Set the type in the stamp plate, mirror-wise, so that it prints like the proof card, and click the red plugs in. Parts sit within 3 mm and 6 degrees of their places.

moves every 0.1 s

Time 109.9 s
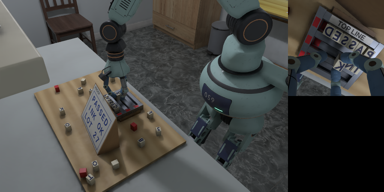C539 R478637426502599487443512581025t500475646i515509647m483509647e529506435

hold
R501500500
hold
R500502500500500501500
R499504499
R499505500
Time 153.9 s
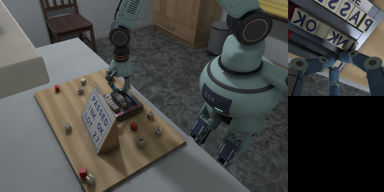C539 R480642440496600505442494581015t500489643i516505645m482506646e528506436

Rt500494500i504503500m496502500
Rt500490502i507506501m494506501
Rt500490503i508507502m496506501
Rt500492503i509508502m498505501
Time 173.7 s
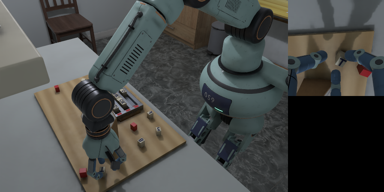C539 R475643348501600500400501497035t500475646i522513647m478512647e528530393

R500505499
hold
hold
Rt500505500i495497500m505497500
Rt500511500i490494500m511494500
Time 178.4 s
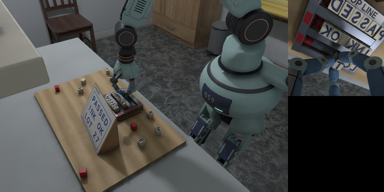C539 R485639433497600504442494581013t500489642i516505645m485504645e533502432

R499504501
R499504501
R499504502
R499504502
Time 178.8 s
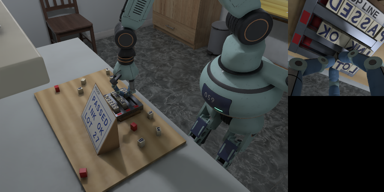C539 R485641433497600504442495581013t500489642i516505645m485504645e531504433

R499504502
R499503501
R500502500
R500501500
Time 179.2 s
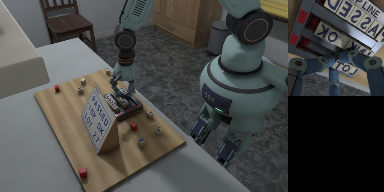C539 R485642434496600504442495581013t500489642i516505645m484504645e530504433

hold
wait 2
Ri494499498m506499498
Ri499500500m501500500
Rt500498500i502501500m498501500
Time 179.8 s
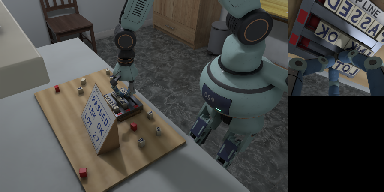C539 R485642434496600504442494581013t500489642i516504645m484504645e530504433

Rt500495500i504502500m497502500
Rt500492501i506505500m495505500
Rt500490503i507508502m495507501
Rt500491503i508509502m497506501
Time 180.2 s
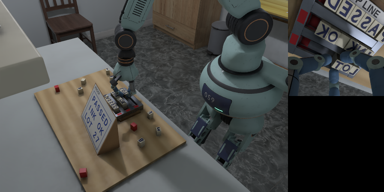C539 R485642434496600504442494581024t500482643i518508644m479508645e530504433

Rt500494503i508509503
R499498500t500496502i509508503m500502501
R499494500i509506503
R497489501500499499500i509504503
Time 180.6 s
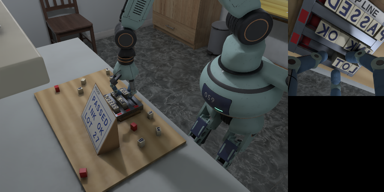C539 R485641434496600504442494581035t500475646i522515646m478512647e531503433

R492485504500497499500
R482485511500492499500i502499501
R470491519500487499500i496496499
R459497526500482498500i495496499
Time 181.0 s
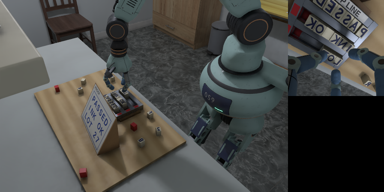C539 R477635439497600504432495574038t500475647i527516648m478512647e531503436

R451500531499478498500
R448502532499477499500
R448504533499477499500
R453505530500478499500
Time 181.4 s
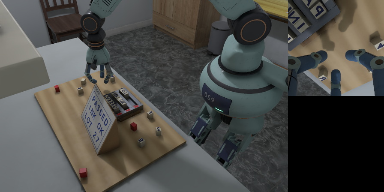C539 R455636452500600501412499547035t500475647i523513647m478512647e519515444

R459505525500481500500
R466505521500485500500
R474506517500488500500
R482507512500492501500
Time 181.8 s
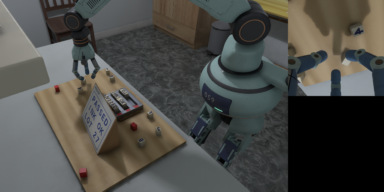C539 R439638462501600501403501524035t500475647i523513647m478512647e511528450

R490507505500496501500
R496505501
hold
hold
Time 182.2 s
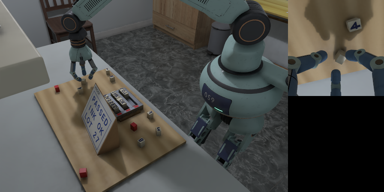C539 R437640463500600501402500521035t500475647i523513647m478512647e509531451

hold
R499505501499500500500
R498510502
R499511502
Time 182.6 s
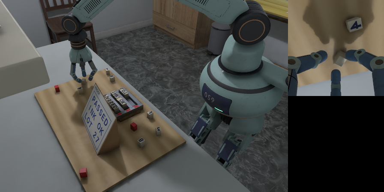C539 R436643463500600500402500521035t500475647i523513647m478512647e508533452

R500510501
R500506500
hold
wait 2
Rt500512500i489493500m511494500
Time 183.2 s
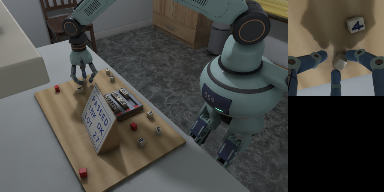C539 R436645463500600500402500521035t500475647i523513647m478512647e507535452

hold
Rt500511500i489493500m510494500
Rt500502498i495498497m505498497
Rt500503497i491496494m509496494
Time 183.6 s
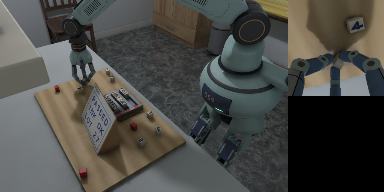C539 R436645463500600500402500521017t500487647i517508649m484507648e507534452

Rt500506495i486494491m514494491
hold
Rt500503498
Rt500502499m513497494
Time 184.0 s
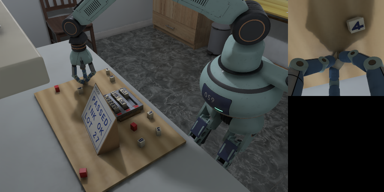C539 R436645463500600500402500521012t500490643i516505646m485504645e507535452

hold
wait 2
R500499500
R500497500
R503493497500501500500
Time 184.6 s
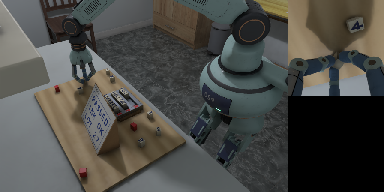C539 R436644463500600500402500521012t500490643i516505646m485504645e508534452

R509488494500503501500
R518485488500507501500i486497494
R527485481501512500500
R536487475501516500500
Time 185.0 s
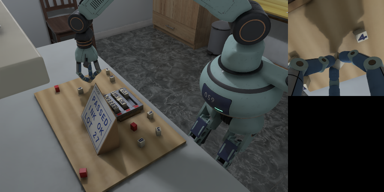C539 R446638457499600501406499534012t500490643i516505646m485504645e513524448

R544487471501518501500
R547488468501519501500
R549489467500520500500
R548491467500520500500
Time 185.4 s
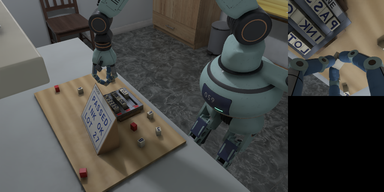C539 R467633443497600502420496560012t500490643i516505646m485504645e525508440

R546493469501520501500
R544497471501519501500m513498494
R537501475500515500500
R527507481499512500500
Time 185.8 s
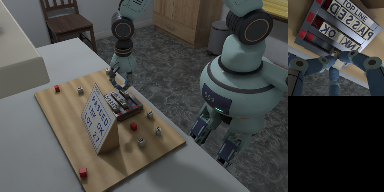C539 R485632432496600505438494578012t500490643i516505646m485505645e536499433

R517514488499508500500
R509516494500504500500
R503512498
R500507500
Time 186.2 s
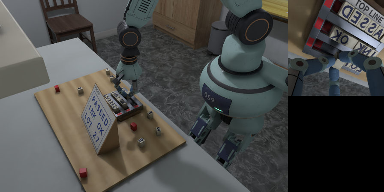C539 R488638429496600505443494582012t500490643i516505646m485505645e535501431

hold
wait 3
Ri486498494
R499502501
R498504501
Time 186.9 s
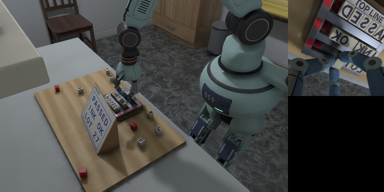C539 R488639429496600505443494582012t500490643i516505646m485505645e534502431

R499505501m514498494
R500504501
R499504501
R499504502
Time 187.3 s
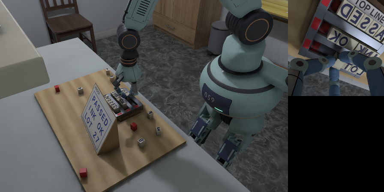C539 R487641430496600505443494582012t500490643i516505646m485505645e533503431

R499503502
R499502502
Rt500501500
R500501500
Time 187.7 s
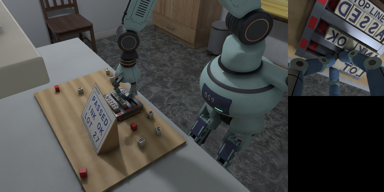C539 R487642431496600505443494582012t500490643i516505646m485505645e532504431

R500501500
R500501500t500502499
hold
hold
Rt500501499i489498495m510498495
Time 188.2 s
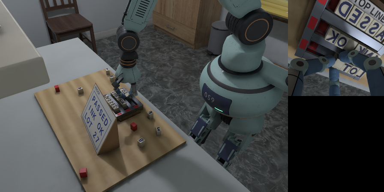C539 R487642431496600505443494582012t500490643i516505646m485505645e531504431

Rt500501500i496499499m504500499
Rt500499500i501501500m499501500
Rt500497500i503502500m497502500
Rt500494500i504503500m496502500
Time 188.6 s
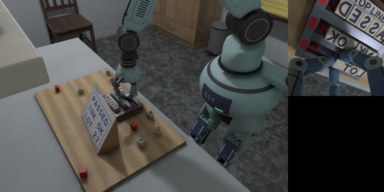C539 R487642431496600505443494582017t500488643i517506646m483506646e531504431

Rt500489502i507507500m494506500
Rt500489503i508508501m495506501
Ri508509502m497505501
Rt500495501i508509502
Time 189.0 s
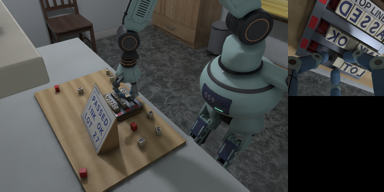C539 R487642431496600505443494582032t500476646i520512645m478512646e532504431

Ri508507502
R499500500i509506502m500501500
R499496500i509504503
R499492499500499499500i509502503
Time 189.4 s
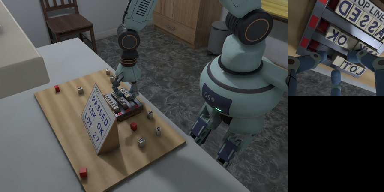C539 R487640431496600505443494582038t500474646i524517646m478513647e532503431

R500488497500494499500
R501486495500488499500i506499502
R505489492501478499500i499497500
R507494489501469499500i494496499
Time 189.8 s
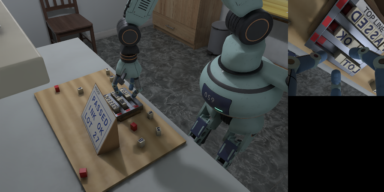C539 R489636428497600504423494564040t500474646i528516648m478513647e536500431

R508497486501462498500
R508498485501457497500i495498499
R510499484501454497500
R510500484501454498500
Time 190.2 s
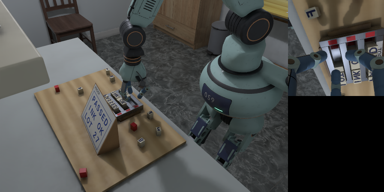C539 R493635421497600504400497504036t500474646i523513647m478513647e539499428

R510500484501454498500
R509500484500454498500
R509501483500454498500
R510501484501455498500
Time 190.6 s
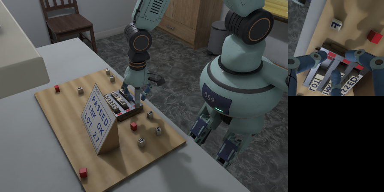C539 R497635414498600503421500439036t500474646i523513647m478513647e541498425

R510501484501454498500
R510501483500453498500
R509501484500454498500
R509501484500454499500
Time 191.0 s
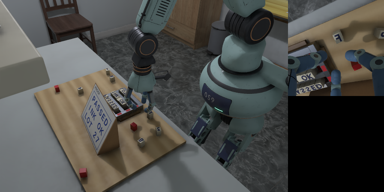C539 R501635407498600502481502402036t500474646i523513647m478513647e542498422

R510502484500454499500
R510502484500455499500
R510502484500454499500
R510502484500454499500
